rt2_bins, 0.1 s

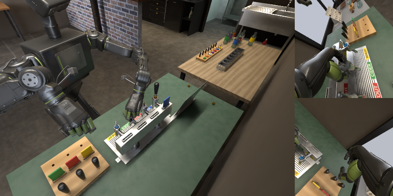R 481 -282 1137, 1 1 -100, 100 -2 1, 15, tips 17 26 106, 17 68 108, 6 43 74, -10 41 66, -22 39 59. L 504 -27 966, 0 -1 -100, -10 99 -1, 39, tips 15 -19 124, 24 -75 126, 6 -73 125, -10 -40 63, -21 -39 57. Base. Camera 817 -446 1590, -34 64 -69, 87 49 3

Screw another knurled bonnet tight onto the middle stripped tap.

0 128 128 128 128 128 128 214 128 128 128 128 128 128 128 128 128 128 128 128 128 128 128 128 129 128 128 128 162 121 128 128 128 128 128 128 128 128 128 128 128 128 128 128 128 128 128 128
